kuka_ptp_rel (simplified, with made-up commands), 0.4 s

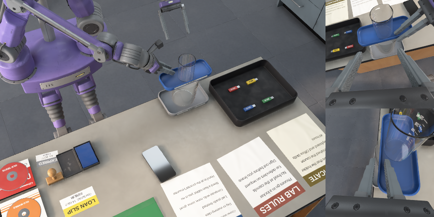R joints -48 25 119 30 54 125, 315 377 170, 0 71 -71, 100 0 -1, 20. L joints 74 -15 112 53 81 90, 225 457 261, 71 -5 -70, -15 -99 -7, 80. Torso joints 279. Camera 1191 -144 1302, -51 29 -81, 46 89 2

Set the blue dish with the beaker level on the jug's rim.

R: PTP_REL {A1 0.57, A2 -5.16, A3 -6.18, A4 0.36, A5 0.28, A6 -0.61}
L: PTP_REL {A1 0.01, A2 -0.06, A3 -0.03, A4 0.00, A5 0.00, A6 -0.01}
